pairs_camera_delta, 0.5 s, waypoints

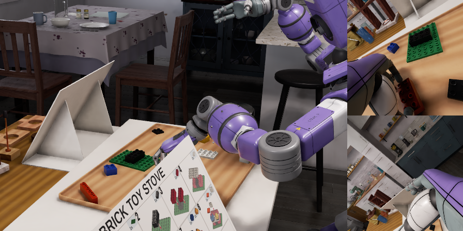R 200 -356 1817, -54 45 -71, -82 -10 56, 96, tips 15 -12 123, 21 106 124, 4 106 125, -13 107 122. L 2 164 1510, -2 95 32, 100 4 -6, 34, tips 15 -13 110, 15 -81 111, 6 -44 74, -10 -40 66. Base. Camera 680, 3 -94 -33

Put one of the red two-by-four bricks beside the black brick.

R: position x=+0 y=+0 z=+0 | L: position x=+0 y=+3 z=+1 grip=-16 thumb thumb_x=+0 thumb_y=-5 thumb_z=+0 index index_x=+1 index_y=+6 index_z=-1 middle middle_x=+0 middle_y=+0 middle_z=-3 ring ring_x=+0 ring_y=+0 ring_z=-3 | base forward=+0 left=+0 turn_left=+0.0
